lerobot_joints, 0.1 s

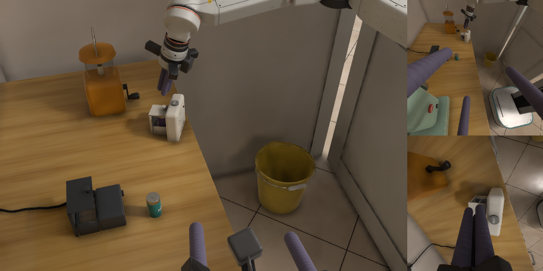R joints 131 81 40 82 63 79 49, 594 -697 130, 24 -19 -95, -92 -36 -16, 8. L joints 132 27 35 88 44 -72 115, 620 3 339, -18 -88 -44, -95 5 30, 116. Torso joints 750. Camera 726 248 765, -19 -73 -65, -96 27 -2
{"right_j1.pos": 130.8, "right_j2.pos": 81.1, "right_j3.pos": 39.9, "right_j4.pos": 82.4, "right_j5.pos": 63.1, "right_j6.pos": 79.2, "right_j7.pos": 48.7, "right_grip.pos": 7, "left_j1.pos": 131.6, "left_j2.pos": 27.3, "left_j3.pos": 34.9, "left_j4.pos": 87.8, "left_j5.pos": 44.1, "left_j6.pos": -72.4, "left_j7.pos": 114.5, "left_grip.pos": 100, "t1.pos": 749.7}

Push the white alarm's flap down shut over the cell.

{"right_j1.pos": 139.2, "right_j2.pos": 85.7, "right_j3.pos": 40.5, "right_j4.pos": 88.5, "right_j5.pos": 54.9, "right_j6.pos": 90.6, "right_j7.pos": 45.9, "right_grip.pos": 42, "left_j1.pos": 131.7, "left_j2.pos": 27.3, "left_j3.pos": 34.9, "left_j4.pos": 87.9, "left_j5.pos": 44.1, "left_j6.pos": -72.4, "left_j7.pos": 114.5, "left_grip.pos": 100, "t1.pos": 749.7}
